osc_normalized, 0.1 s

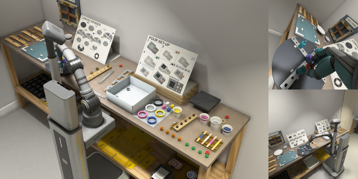R 238 529 981, 0 -1 -100, 60 80 -1, 18, tips 12 23 104, 20 53 105, 5 54 105. Base. Camera -929 -1239 2248, 60 52 -61, 65 -76 -1

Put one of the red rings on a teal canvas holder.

[0.000, 0.000, 0.000, 0.000, 0.000, 0.000, 0.93, -0.003, -0.016, 0.007, 0.001, 0.011, 0.001, 0.004, 0.011, 0.005, 0.000, 0.000, 0.000]
